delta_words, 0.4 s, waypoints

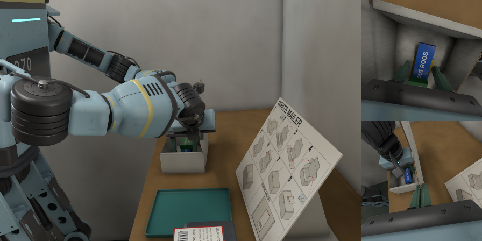R 23 346 833, 14 69 71, 99 -3 -16, 2. L -26 470 981, 0 100 0, -99 0 14, 58. Base. Camera 497, -3 33 94, 100 9 0

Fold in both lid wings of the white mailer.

R right 0 tipaway 0 open 1 L left 4 up 54 away 8 tipaway 0 open 3
